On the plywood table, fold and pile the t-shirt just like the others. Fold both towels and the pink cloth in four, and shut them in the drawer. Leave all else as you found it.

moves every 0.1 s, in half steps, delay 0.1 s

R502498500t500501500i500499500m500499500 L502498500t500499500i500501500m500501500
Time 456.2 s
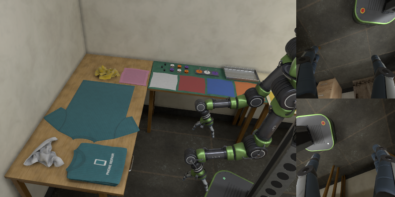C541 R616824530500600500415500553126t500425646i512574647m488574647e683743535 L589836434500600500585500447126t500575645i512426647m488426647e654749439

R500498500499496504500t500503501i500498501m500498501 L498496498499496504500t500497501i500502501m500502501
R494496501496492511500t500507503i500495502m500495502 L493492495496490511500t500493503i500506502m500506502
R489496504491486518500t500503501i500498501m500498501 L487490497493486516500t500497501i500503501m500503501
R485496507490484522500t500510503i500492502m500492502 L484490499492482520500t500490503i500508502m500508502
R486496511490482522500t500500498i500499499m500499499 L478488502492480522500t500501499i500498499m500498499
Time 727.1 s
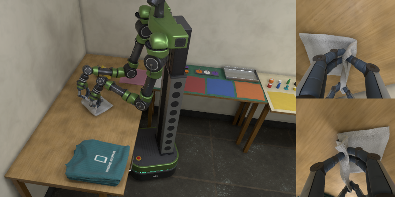C541 R386822613506599492571501570004t500490643i512511645m488512645e478781653 L413822587492599506430498429000t500506641i512492645m488492645e506783558

R539494539489502508500 L538494537494498509500
R539498539489500508500 L539498539494498509500
R538500537491500508500 L540502539494500509500
R538504537491500506500 L538504537494500509500
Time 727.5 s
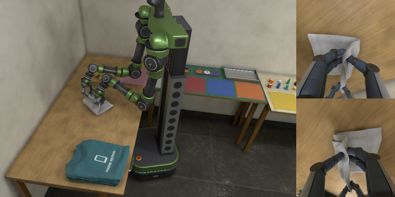C541 R392822618502599487571508570004t500490643i512511644m488511645e485783656 L418822592487599503431493428000t500506641i512492645m488492645e509783558

R536508536491502506500 L538506535494498509500
R533510534491502506500 L535510534493498507500
R533512532491502508500 L535514532493498507500
R531514531491502508500 L532516528491500508500
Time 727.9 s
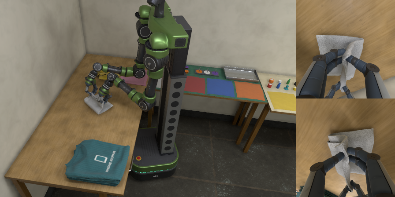C541 R398823624498598481571514569004t500490643i512511644m488511645e496784659 L424823599482598498432486428000t500506641i512492645m488492645e512783558

R530518529491500508500 L530516527494500509500
R528518525491500506500 L528518525494500509500
R525518523491500506500 L525518523494498509500
R522520520493502506500 L523520522493498507500
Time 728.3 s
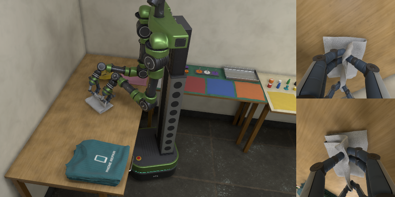C541 R402826629495597476571520568004t500490643i512511644m488511645e503784659 L429826603477597494433480429000t500506641i512492645m488492645e514784558

R520520518493502507500 L520520518493498507500
R520522516493502506500 L518520517495500507500
R515520515493502506500 L517520515495500507500
R515520513493502506500 L515520511495500507500
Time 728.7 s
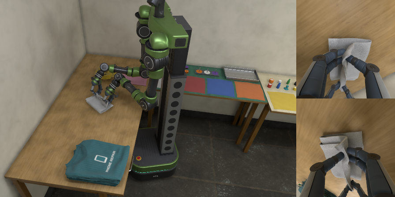C541 R405830632491596473571525566004t500489643i512510644m488511645e508784659 L431830606473596491434475429000t500506641i512492645m488492645e515784558

R512520510493500506500 L514520509495498505500
R510518508495500505500 L512520508495498505500
R509516506495500505500 L510518508497500505500
R507512505 L507512505497500505500
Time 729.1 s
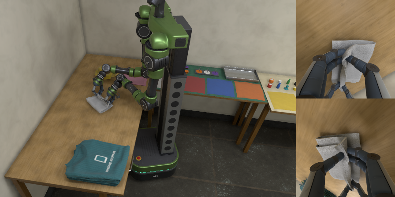C541 R406833633488595470570529565004t500489643i512510644m488511645e511784659 L433833607470595488436471429000t500506641i512492645m488492645e515784559

L504506501498500502500
hold
hold
hold
hold
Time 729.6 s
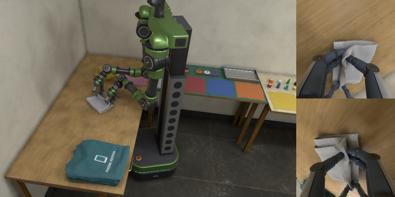C541 R406834633488594469570531564004t500489643i512510644m488511645e512784659 L433834607469594487436469430000t500505641i512492645m488492645e515784559

R504498501504500497500t500515493i500489496m500488495 L504498501504500497500t500488494i500512495m500512495
R505496505507500494500t500506498i500497499m500496499 L507496505507502494500t500497499i500504498m500504498
R507496507509498492500t500494502i500506502m500505502 L509496506509502492500t500511503i500492501m500492501
R507496507508498490500t500490503i500509502m500508502 L509496506511502492500t500512504i500492502m500491502
R509496506510498490500t500486502i500512501m500511501 L509496506510502490500t500519504i500485502m500485502
